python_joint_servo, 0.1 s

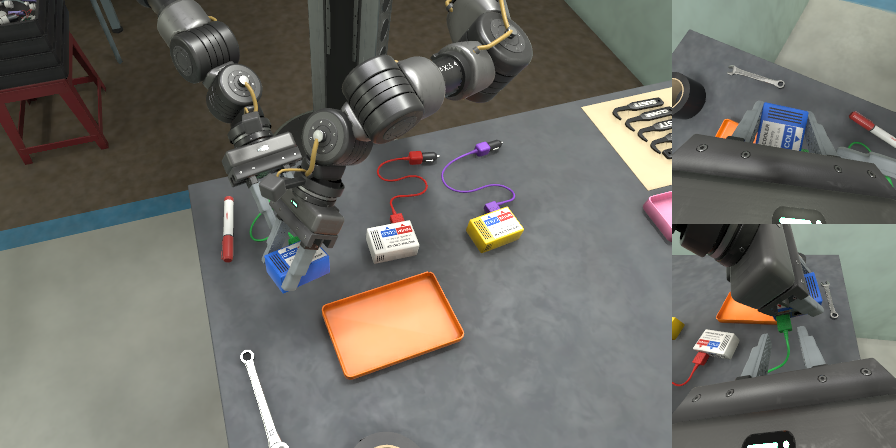R joints 91 -10 -109 61 -16 -13 -80, 686 235 126, 55 68 -49, 82 -56 13, 38. L joints 79 32 -61 68 -65 -28 71, 775 272 130, 63 -15 -76, -52 -81 -27, 55. Torso joints 652. Camera 1057 488 764, -51 -23 -83, -41 91 0
right.servo_j([1.582, -0.174, -1.909, 1.062, -0.284, -0.224, -1.389])
right.gripper.move(0.038)
left.servo_j([1.371, 0.559, -1.068, 1.183, -1.130, -0.483, 1.243])
left.gripper.move(0.055)
torso.move(0.652)

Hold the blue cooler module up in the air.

right.servo_j([1.578, -0.173, -1.910, 1.060, -0.275, -0.225, -1.392])
left.servo_j([1.372, 0.562, -1.067, 1.190, -1.131, -0.487, 1.247])
left.gripper.move(0.045)
